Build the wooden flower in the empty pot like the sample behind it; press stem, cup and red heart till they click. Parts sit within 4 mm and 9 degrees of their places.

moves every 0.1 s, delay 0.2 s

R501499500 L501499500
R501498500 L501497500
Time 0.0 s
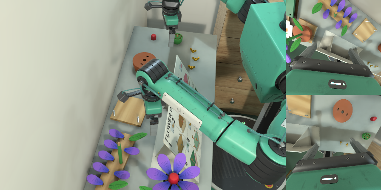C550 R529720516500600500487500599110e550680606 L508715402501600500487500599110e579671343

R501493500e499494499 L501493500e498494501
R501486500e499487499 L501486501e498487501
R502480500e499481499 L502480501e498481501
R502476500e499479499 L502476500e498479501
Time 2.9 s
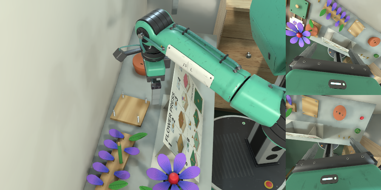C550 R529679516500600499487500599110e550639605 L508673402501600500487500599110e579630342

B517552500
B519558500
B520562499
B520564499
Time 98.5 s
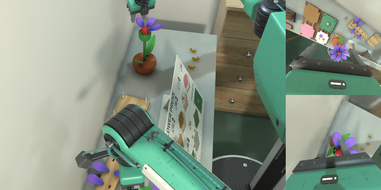C550 R494714538486595529590500544043e586660564 L495673329501600500488500599110e565630269

R487506432501490501500e451505479
R487509432500490500500e451506476
R487512432500490500500e450507472
R488515433500490501500e452510469
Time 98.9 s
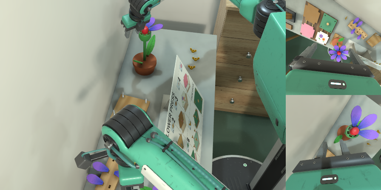C550 R488715511481594529582499557043e568662558 L494673329501600500488500599110e565630269

R488518434500490501500e453512465
R488519434500490501503e454512461
R487521435500490501500
R488522436500490501500
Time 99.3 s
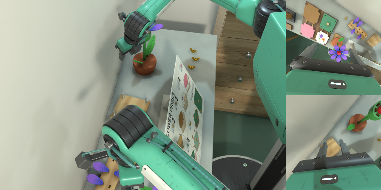C550 R483721483477594526574499568043e548666546 L494673329501600500488500599110e565630269

R488523436500491500500
R487523436500491500500
R486524437500491501500
R486524437500491501500
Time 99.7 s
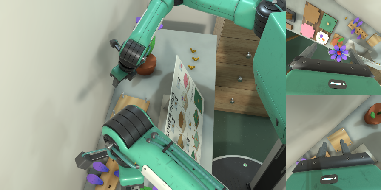C550 R478730459473594523565499576046e531672528 L494673329501600500488500599110e566630269

R485524437500491501500
R485524437500491501500
R483524438500491502500
R482523438500491502500
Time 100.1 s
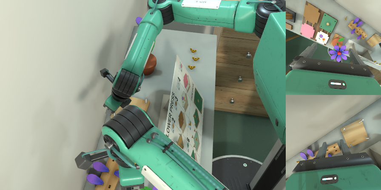C550 R471741429470593520553499585046e520678505 L495673328501600500488500599110e566630269

R481523438500492501500
R480524439500492501500
R480525441499492501500
R480525443499492502500
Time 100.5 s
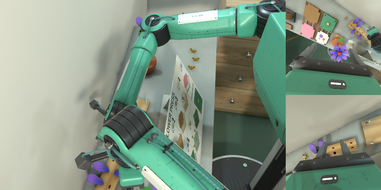C550 R464751406467593517544499590046e514684480 L495673328501600500488500599110e566630269

R483524454500494502500
R487522468500496501500
R492516483499498501500
R496511494499499501500
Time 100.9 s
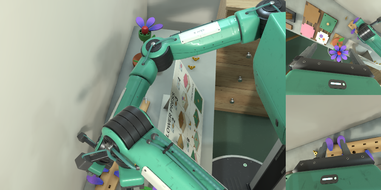C550 R456763379465593514533499594046e516689453 L495673328501600500488500599110e566630269

R499505501
hold
R500499502
hold
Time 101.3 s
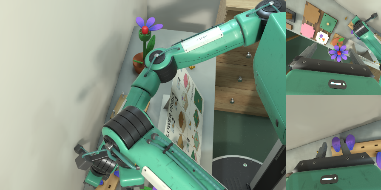C550 R454769374464592513532499595046e518692445 L495673328501600500488500599110e566629269

R501499501
Re499495496
Re497486494
Re496479492
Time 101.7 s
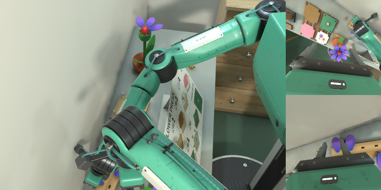C550 R453769374464592513532500595046e518692445 L495673328501600500488500599110e566629269

Re496478490
Re497479488
R501498501e498479486
Re500479487
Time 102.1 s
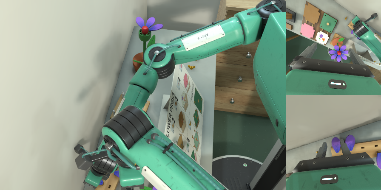C550 R454769374464592513531500595046e516684444 L495673328501600500488500599110e566630269

R500498502e501484488
Re502493493
hold
hold
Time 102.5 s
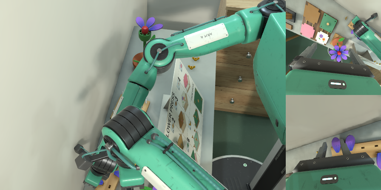C550 R454769374464592512531499595046e515675439 L495673328501600500488500599110e566629269

R501505505
R501511508
R501515508500500501500
R501513506
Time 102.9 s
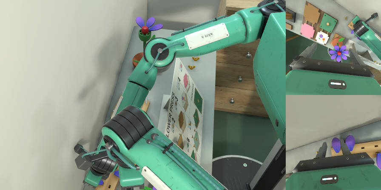C550 R453769374464592512531500595046e515674439 L495673328501600500488500599110e566629269

R501510503
R501506502
R501502501
hold
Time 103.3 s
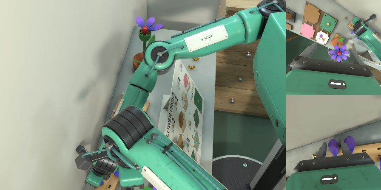C550 R453775376463592513531500595046e516678439 L495673328501600500488500599110e566629269

R501499501499500500460
R501499501499500500460
R501499501500500500460
R502499501500500500490
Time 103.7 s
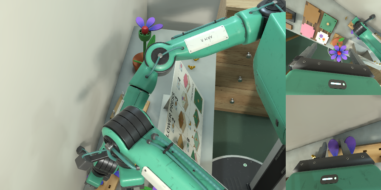C550 R453776376463592512531500595044e516679439 L495673328501600500488500599110e566629269

R502499501500500500490
R502499501500500500490
hold
hold
hold
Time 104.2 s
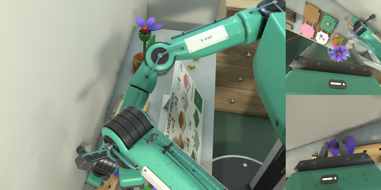C550 R453776376463592512532500595035e516679439 L495673328501600500488500599110e566629269

hold
R501492501
R501484501
R500477502
R502475505
R507474516
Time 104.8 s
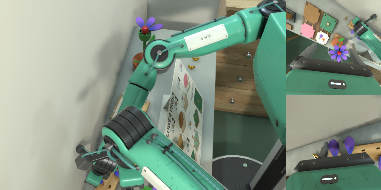C550 R453772376463592512531500595035e515677440 L495673328501600500488500599110e566629269

R513474530
R517474546
R521473557500501500500
R522474563
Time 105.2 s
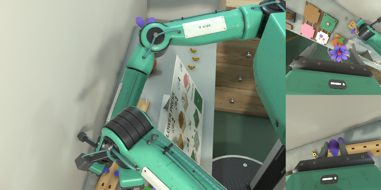C550 R456762384463592512531500595035e512667449 L495673328501600500488500599110e566629269

R521475564e502467557
R519475565501500500500e507469557
R517475565e512481565
R515476566e516493568
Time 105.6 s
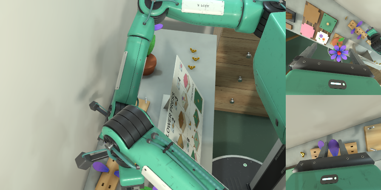C550 R465751409462592512532501595035e511652474 L495673328501600500488500599110e566629269

R513477567501500500500
R511476566501499500500e527491566
R510476565e532499566
R509475565500499500500
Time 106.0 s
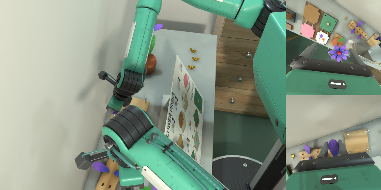C550 R470741436461591513531500595035e517644502 L494673328501600500488500599110e566629269

R509475565
R509475564501499501500e544502554
R509476564e547509551
R509476565501499500500
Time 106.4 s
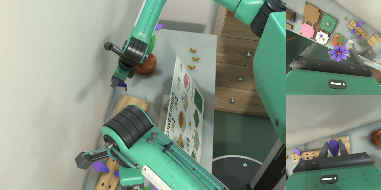C550 R473731463461591512529500596035e533643529 L495673329501600500488500599110e566630269

R510475564500499501500
R511475563500499501500
R512475563501499501500
R514475562501499500500
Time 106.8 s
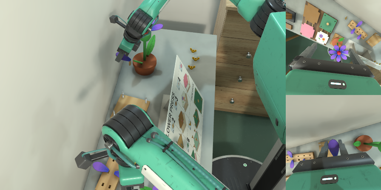C550 R477721490459591512528500596035e555646550 L494673329501600500488500599110e566630269

R515475562501499500500
R516478561501498500500
R515481558
R514490546500499501500
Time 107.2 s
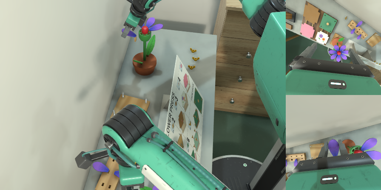C550 R482711517459590512526499597035e579653562 L495673329501600500488500599110e566630269

R510497532
R506504516
R502506504
R501505499
